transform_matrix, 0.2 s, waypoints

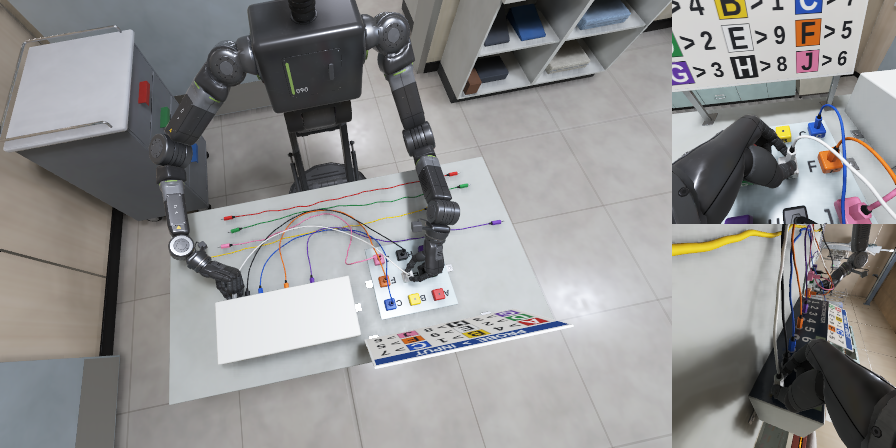R 575 -384 47, 84 -1 -54, 1 100 0, 2, tips 18 35 124, 16 59 125, 7 45 63, -10 43 56, -22 42 51. L 616 177 61, 9 -54 -84, -98 -17 0, 3, tips 18 -35 124, 16 -60 126, 7 -45 63, -10 -43 56, -22 -42 51. Base. Camera 770 -49 1003, -36 3 -93, 20 98 -5
right matrix: -0.543 0.005 0.840 0.575 0.000 1.000 -0.006 -0.384 -0.840 -0.003 -0.543 0.047; gripper: 0.002; thumb: 0.018 0.035 0.124; index: 0.016 0.059 0.125; middle: 0.007 0.045 0.063; ring: -0.010 0.043 0.056; little: -0.022 0.042 0.051
left matrix: 0.146 -0.985 0.095 0.616 -0.827 -0.174 -0.535 0.177 0.543 0.000 -0.839 0.061; gripper: 0.003; thumb: 0.018 -0.035 0.124; index: 0.016 -0.060 0.126; middle: 0.007 -0.045 0.063; ring: -0.010 -0.043 0.056; little: -0.022 -0.042 0.051
base: 0.000 0.000 0.000

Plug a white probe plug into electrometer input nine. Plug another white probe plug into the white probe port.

right matrix: -0.544 0.005 0.839 0.573 0.002 1.000 -0.004 -0.381 -0.839 -0.001 -0.544 0.045; gripper: 0.003; thumb: 0.019 0.035 0.123; index: 0.016 0.062 0.125
left matrix: 0.146 -0.985 0.095 0.616 -0.826 -0.174 -0.536 0.177 0.544 0.000 -0.839 0.076; gripper: 0.005; thumb: 0.019 -0.033 0.124; index: 0.016 -0.062 0.126
